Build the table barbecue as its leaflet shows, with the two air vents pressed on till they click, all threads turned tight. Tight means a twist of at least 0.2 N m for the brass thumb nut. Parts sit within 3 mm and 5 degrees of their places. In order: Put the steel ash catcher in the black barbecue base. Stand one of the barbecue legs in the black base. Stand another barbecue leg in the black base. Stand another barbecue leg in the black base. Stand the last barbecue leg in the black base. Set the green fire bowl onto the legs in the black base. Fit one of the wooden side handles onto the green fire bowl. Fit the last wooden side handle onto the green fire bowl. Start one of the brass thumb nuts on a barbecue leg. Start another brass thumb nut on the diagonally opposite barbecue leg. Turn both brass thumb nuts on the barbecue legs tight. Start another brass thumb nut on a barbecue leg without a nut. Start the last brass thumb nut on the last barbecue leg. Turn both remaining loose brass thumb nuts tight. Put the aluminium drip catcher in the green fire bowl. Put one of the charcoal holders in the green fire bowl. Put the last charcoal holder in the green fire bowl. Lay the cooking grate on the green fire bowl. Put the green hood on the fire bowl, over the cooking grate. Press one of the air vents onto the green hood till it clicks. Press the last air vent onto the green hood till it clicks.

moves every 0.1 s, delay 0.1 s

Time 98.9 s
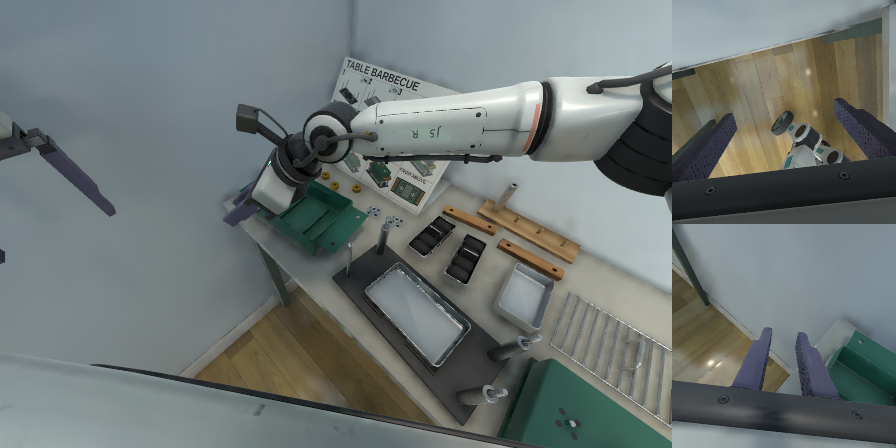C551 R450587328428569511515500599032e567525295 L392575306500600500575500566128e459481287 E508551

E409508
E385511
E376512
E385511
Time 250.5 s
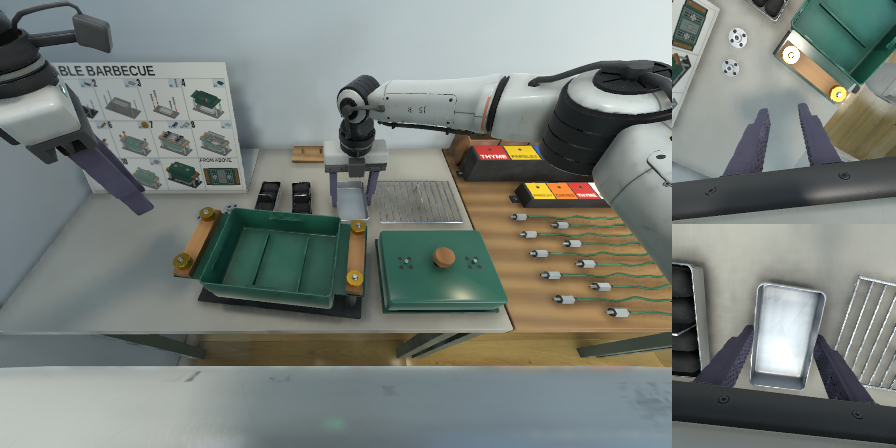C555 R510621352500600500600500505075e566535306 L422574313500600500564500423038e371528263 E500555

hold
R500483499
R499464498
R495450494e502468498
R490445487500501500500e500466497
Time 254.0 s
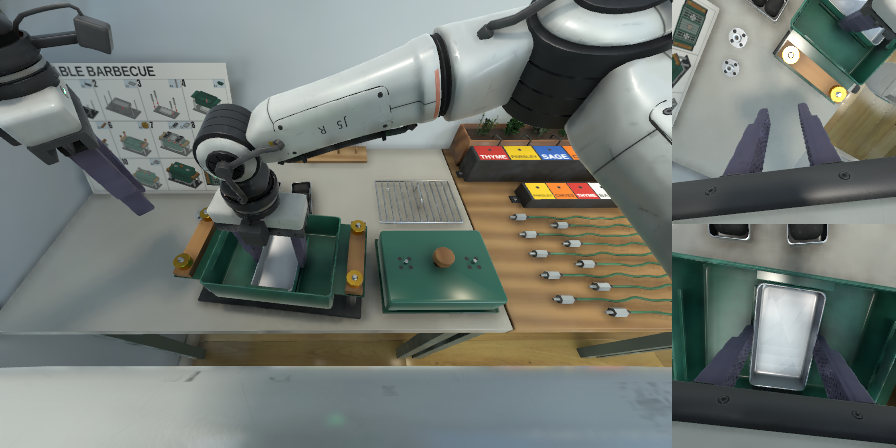C555 R473608304500600501599500489075e545519303 L422574313500600500564500423038e371528263 E500555

hold
hold
R501493500
R501479500
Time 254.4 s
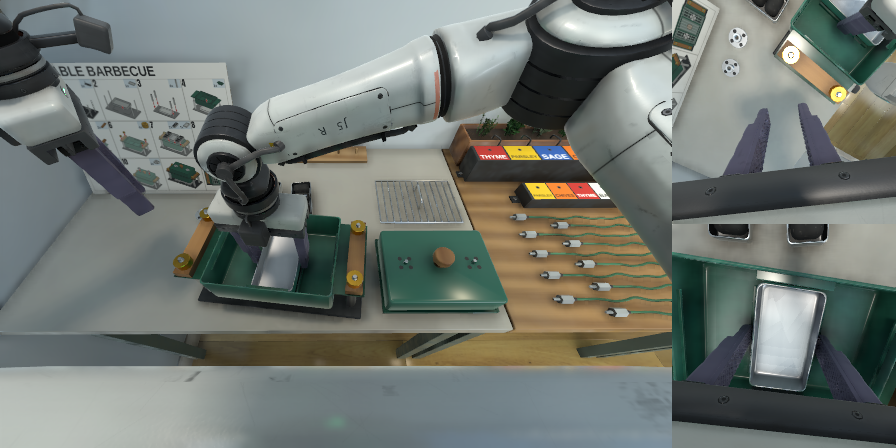C555 R473608304500600501599500489084e545519303 L422574313500600500564500423038e371528263 E500555

R504467501
R510464501
R524466503
R541471506
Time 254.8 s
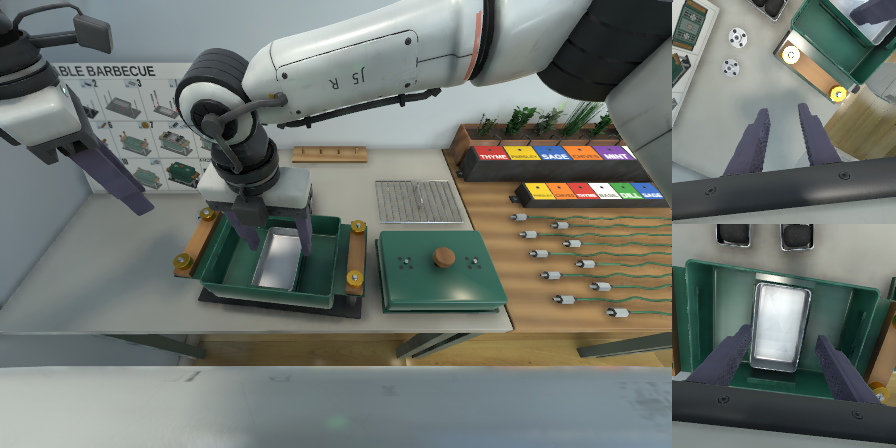C555 R477594305500600501599500489084e549513302 L422574313500600500564500423038e371528263 E500555

R554476507
R558480507
R559483507e556491488
R560484508e555494484
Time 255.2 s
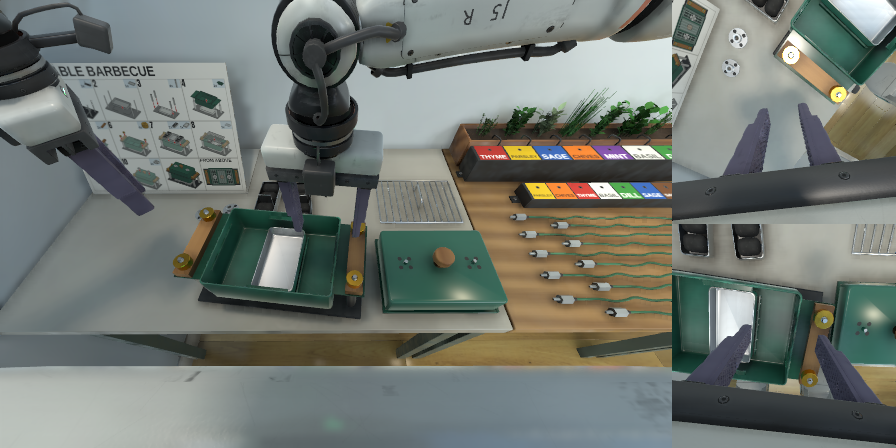C555 R500584308500600501599501489084e571507300 L422574313500600500564500423038e371528263 E500555

R561486508e555498480
R561487508e553503477
R561488508e550504473
R561489508
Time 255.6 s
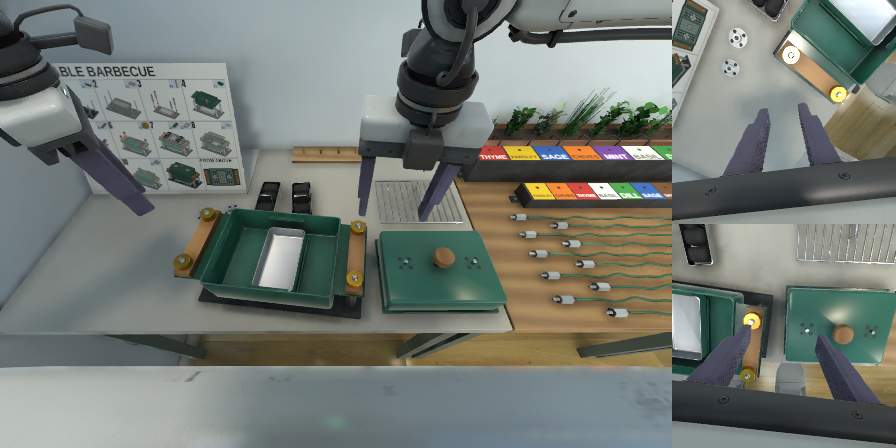C555 R526578311499600501599501489084e596506291 L422574313500600500564500423038e371528263 E500555

R561491507
R561492508
R555496507
R544500506
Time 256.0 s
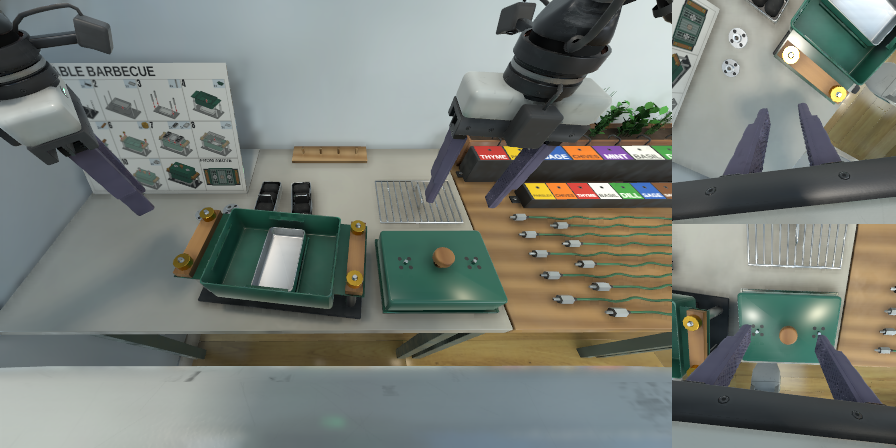C555 R552574314499600501599501489084e615510277 L422574313500600500564500423038e371528263 E500555

R528502504 L506504507500504500488
R512502502 L516511519500510500500
L527519531500517500500
L534524539500522501500
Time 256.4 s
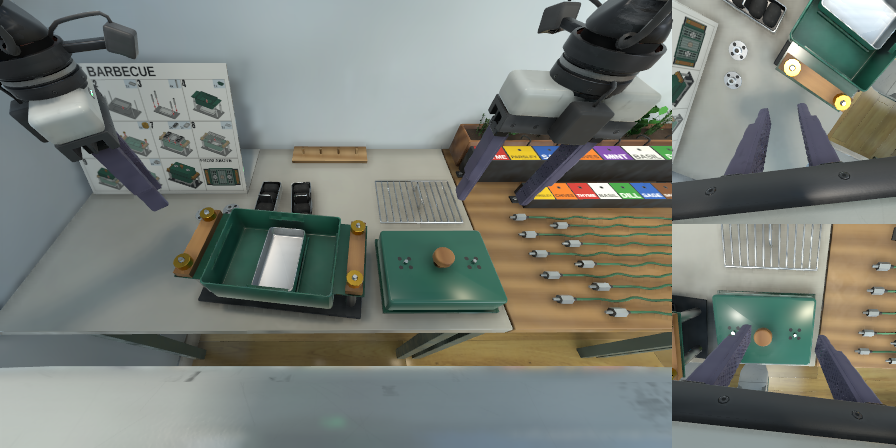C555 R562574316500600501599500489084e622514271 L427577319500600500556500417026e373529267 E500555

L538528543500525500500
L539530544501525500500
L538533543501524500500
L537535542501524500500e540509532
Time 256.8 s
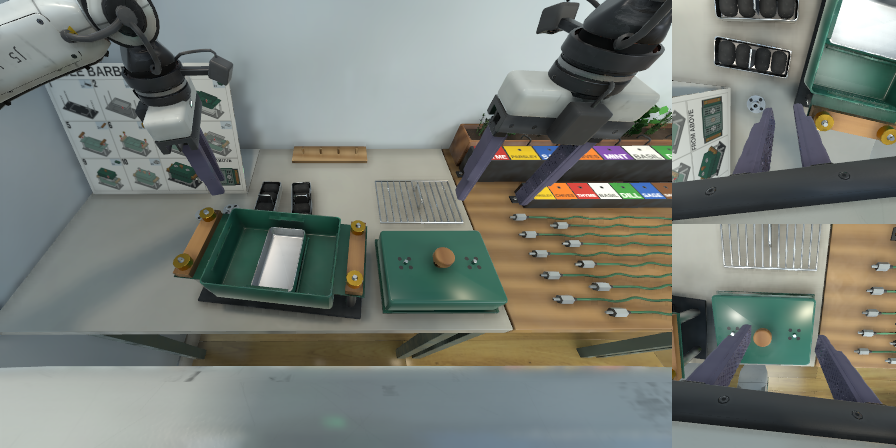C555 R562574316500600501599500489084e622514271 L444590337500600499523499403026e387532285 E500555

L531536535501520499500
L522534525502514499500
R500500500 L511525514502508500500
L504511506
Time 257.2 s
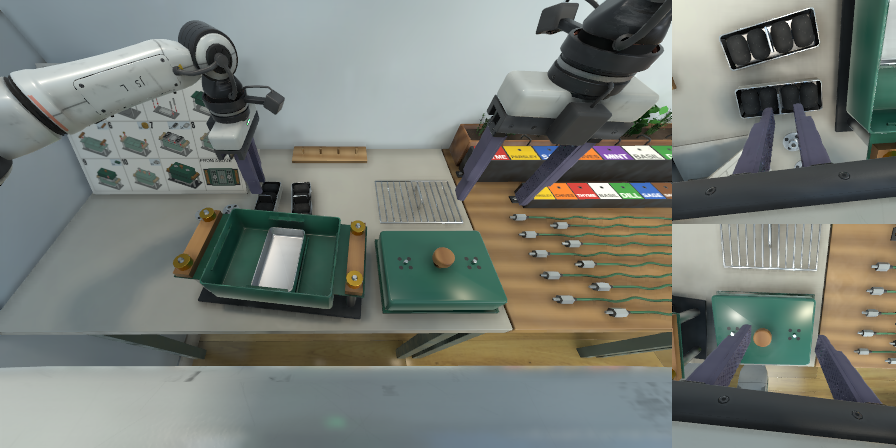C555 R562574316500600501599500489084e622514271 L455605350500600499496499400026e402537296 E500555

L501502502501501500500
hold
hold
L499512500
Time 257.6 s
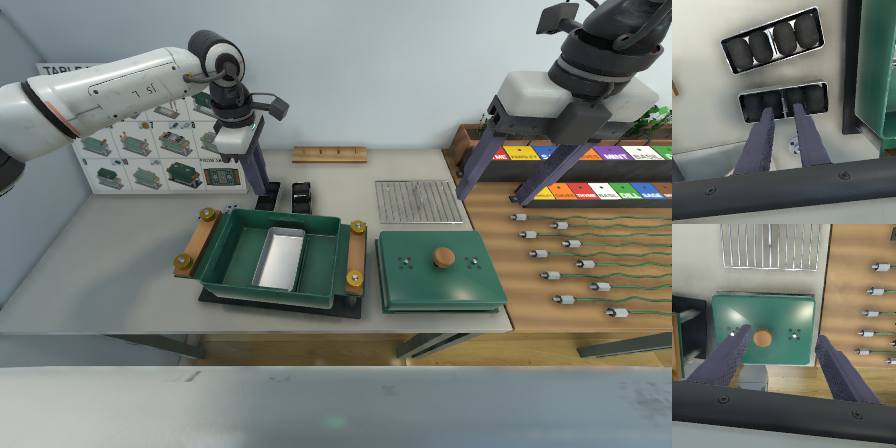C555 R562574316500600501599500489084e622514271 L456606351499600500495500400026e404539297 E500555

L499524500
L499525500
L500519500500500500474
L500511500
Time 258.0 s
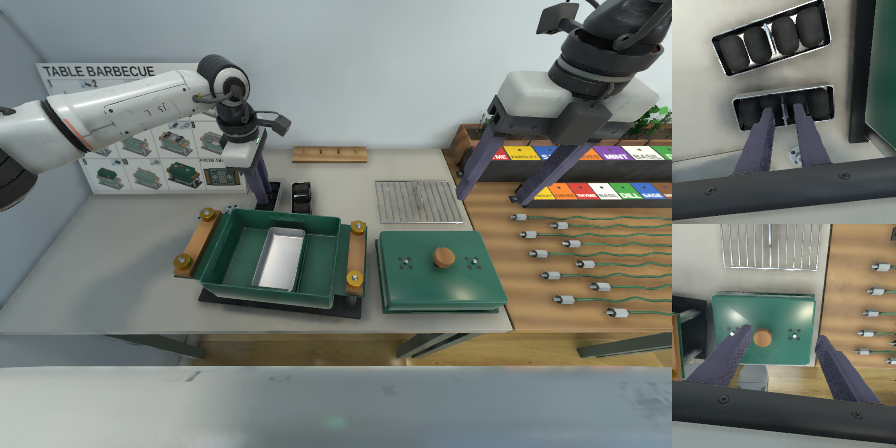C555 R562574316500600501599500489084e622514271 L456614351500600500495500400026e404542296 E500555

L500505500
L500501500
hold
hold
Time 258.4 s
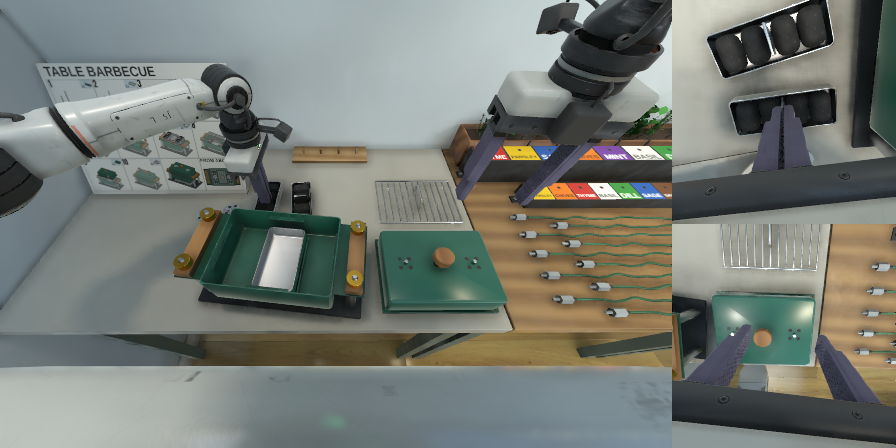C555 R562574316500600501599500489084e622514271 L456617351500600500495500400002e404544296 E500555

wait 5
L499500499
hold
hold
hold
L500484500
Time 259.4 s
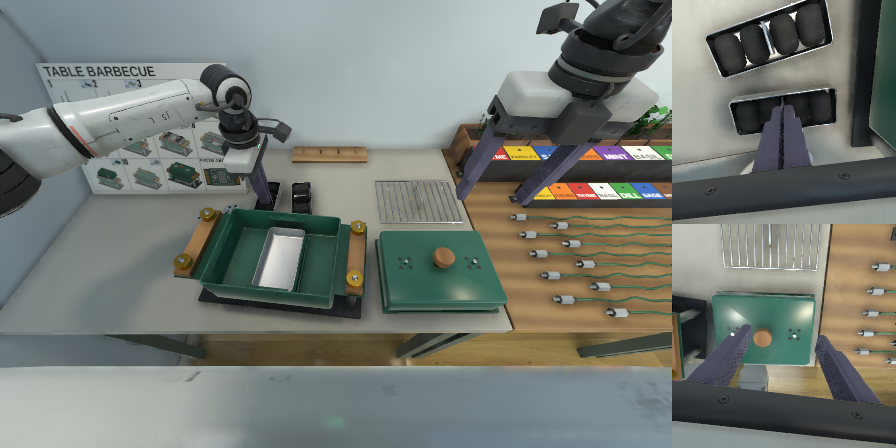C555 R562574316500600501599500489084e622514271 L455617351500600500495500400002e404544296 E500555

L500466499
L501451497
L500444494
L500441488500501499500
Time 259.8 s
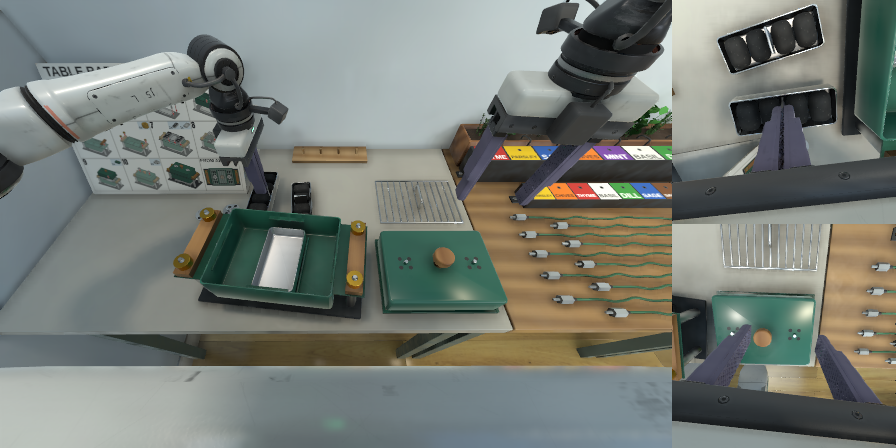C555 R562574316500600501599500489084e622514271 L455604350500600500495500400002e403538296 E500555

L500444481
L499451471499501500500
L499459461499502501500e484476487
L499475450e477478481
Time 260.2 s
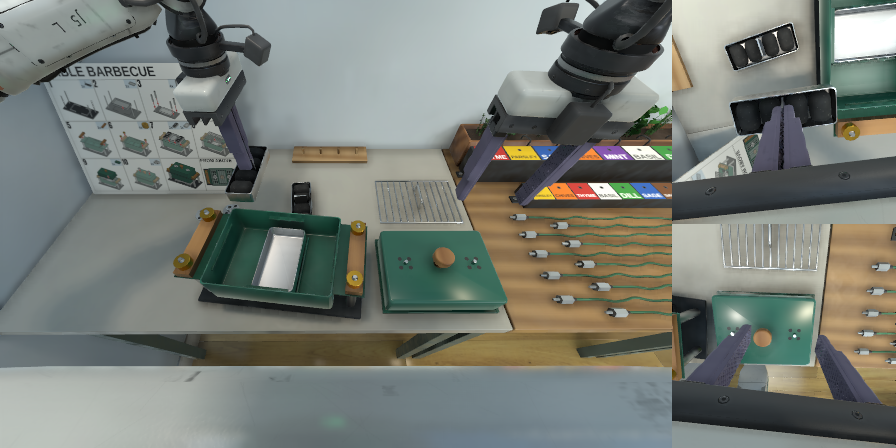C555 R562574316500600500599500489084e622514271 L455580342500600500494500400002e399528294 E500555

L499491443499502500500e475491480
L499509443e476502481
L499520447499502500500
L500524459
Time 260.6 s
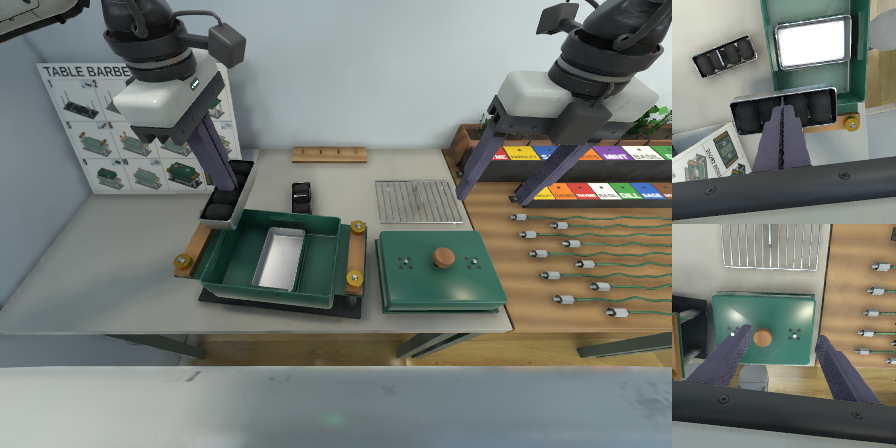C555 R562574316500600500599500489084e622514271 L455575319500600501491501400002e389523285 E500555

L500523472
L500515486
hold
hold
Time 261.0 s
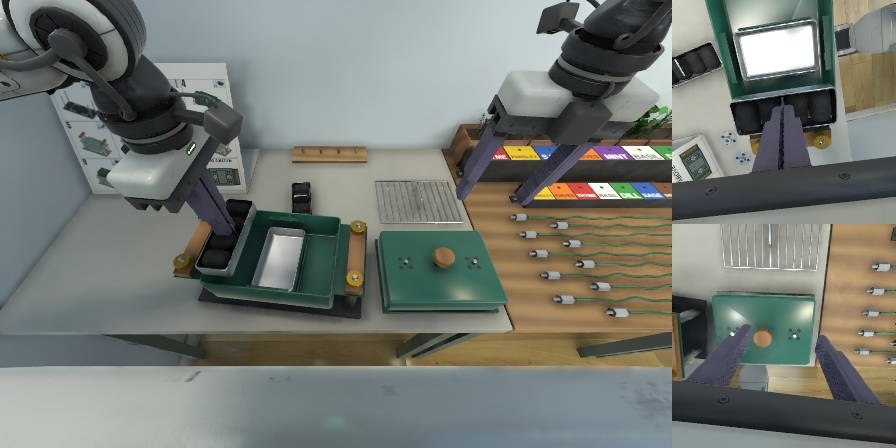C555 R562574316500600501599500489084e622514271 L454584306500600501489501401002e384527281 E500555

L500500500
hold
hold
L501508499500500499500
L501515499
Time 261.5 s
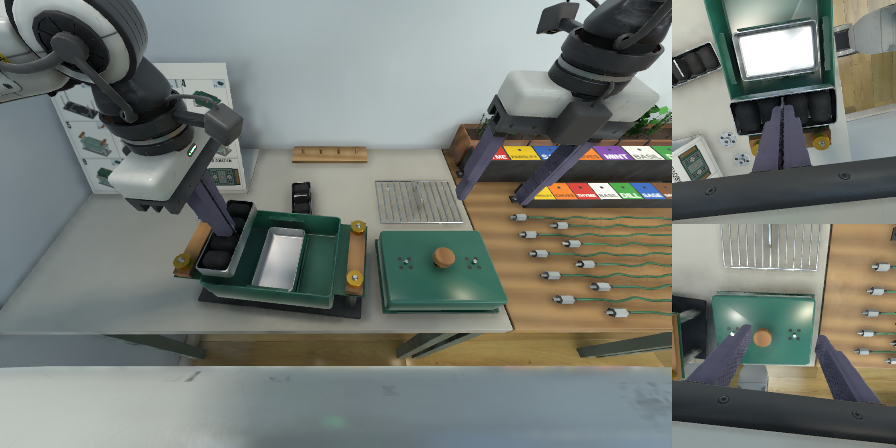C555 R562574316500600501599500489084e622514271 L455584306500600500489500401002e384527281 E500555

L500517500500500499500
L500514500
L500508500
hold
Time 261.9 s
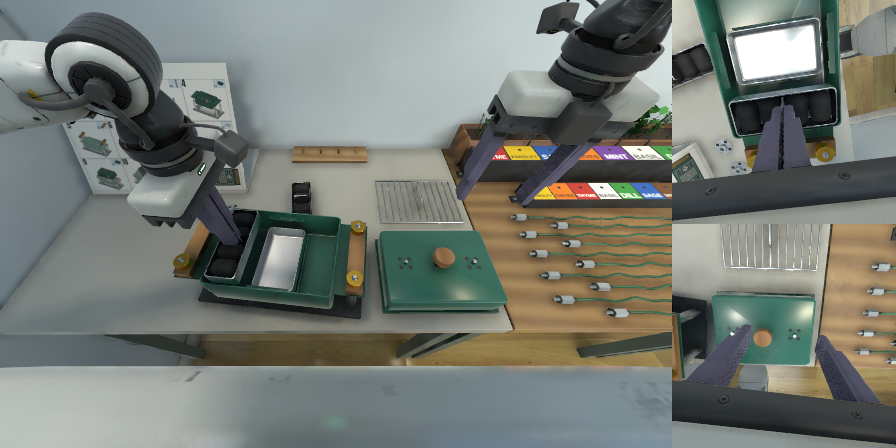C555 R562574316500600501599500489084e622514271 L455591306501600500489500401002e383530281 E500555

hold
L500515500
L500530500
L500529500
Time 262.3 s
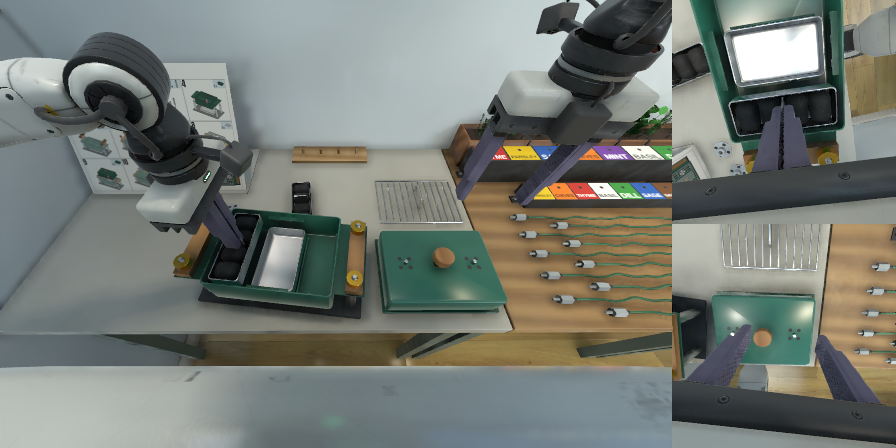C555 R562574316500600501599500489084e622514271 L455596306501600500489500401002e383532281 E500555

L500519500
L500509500
hold
L500501500
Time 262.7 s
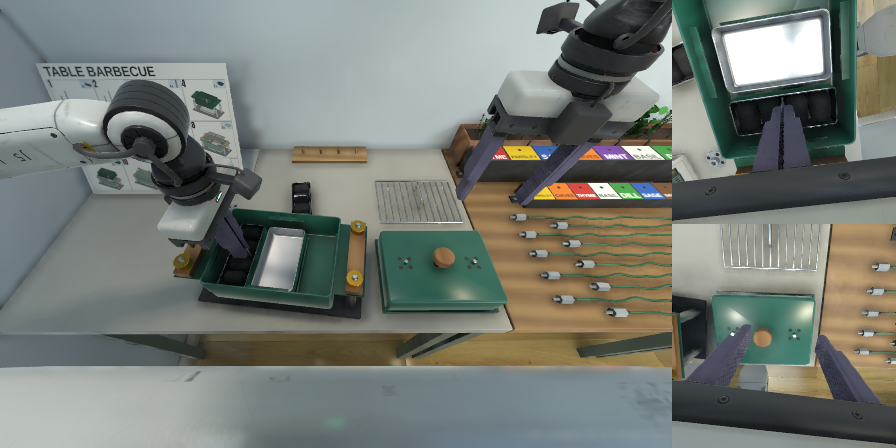C555 R562574316500600501599500489084e622514271 L455603306501600500489500401002e383536281 E500555

hold
L500501500500500500514
hold
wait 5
L500501500
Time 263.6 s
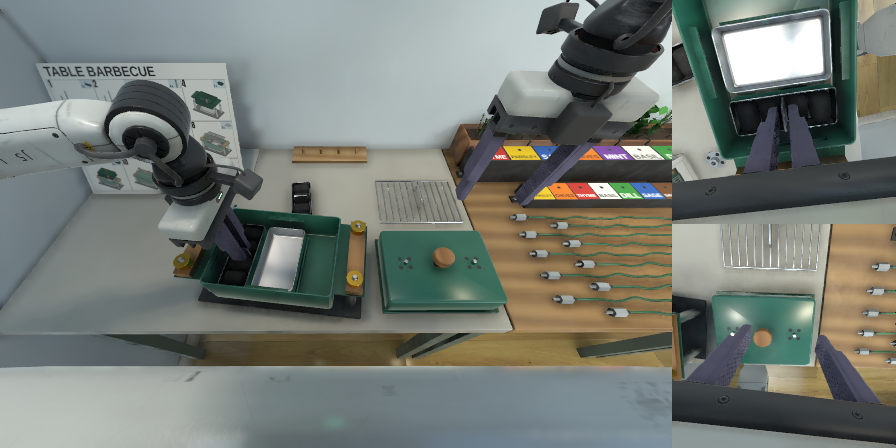C555 R562574316500600501599500489084e622514271 L455603306501600500489500401016e383536281 E500555

L500498500
L500486500
L502474503e502486502
L510471518500498500500e512484512
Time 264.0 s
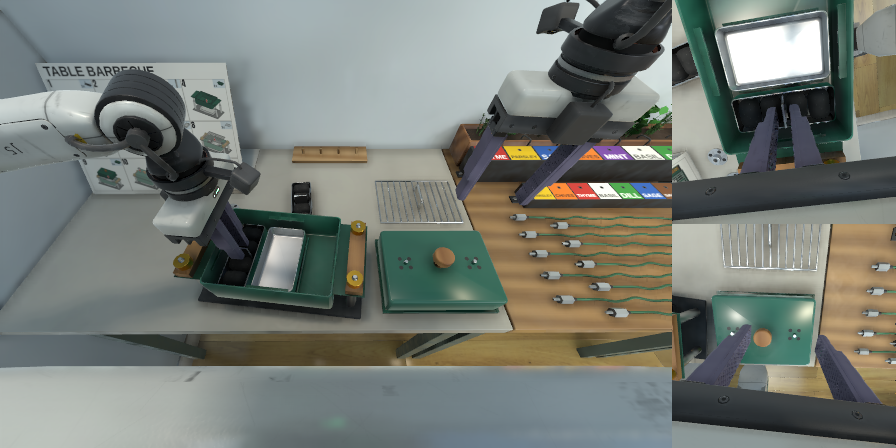C555 R562574316500600501599500489084e622514271 L455599306501600500489500401016e383535281 E500555

L518475534499496500510e524486522
L524485546499494500500
L526494551500493501500
L527503553501493501500
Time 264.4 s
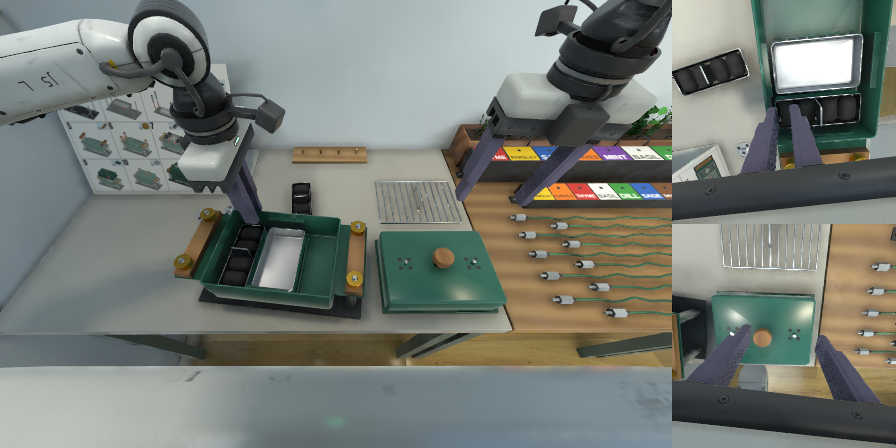C555 R562575316500600501599500489084e622514271 L463591322501600499496499400016e392530289 E500555

L527511553501493500500
L526521550501493500500
L523528544502494500500
L515531531502496500500
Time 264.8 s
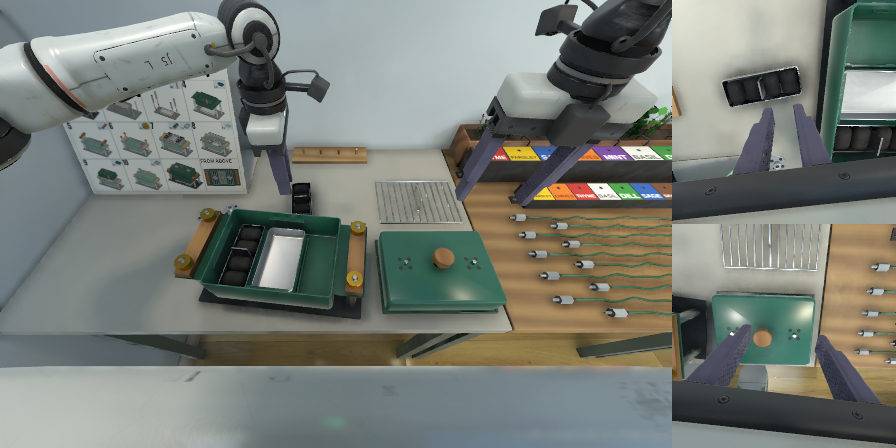C555 R562575316501600501599500489084e622514271 L475596343500600498507499400026e411531300 E500555

L508530517
L503519507501499500500
L500507502
hold
